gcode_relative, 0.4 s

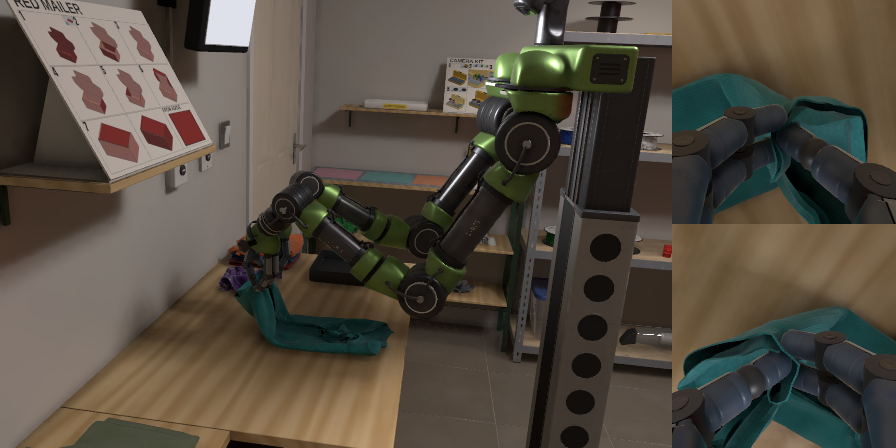R 650 17 143, 12 0 -99, -77 -63 -9, 0, tips 0 -4 141, 12 7 144, -12 8 144. L 647 127 143, 12 0 -99, 89 -45 11, 0, tips 0 4 145, 12 -7 146, -12 -8 146. Base. Camera 254 1455 678, 15 -95 -27, -98 -17 4

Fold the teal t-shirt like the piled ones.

T1 G91 G1 X-43.1 Y-0.4 Z17.0 A-0.5 B-3.0 C3.0 S0.0
T2 G91 G1 X-43.1 Y-0.5 Z17.6 A0.6 B-3.5 C-2.1 S0.0
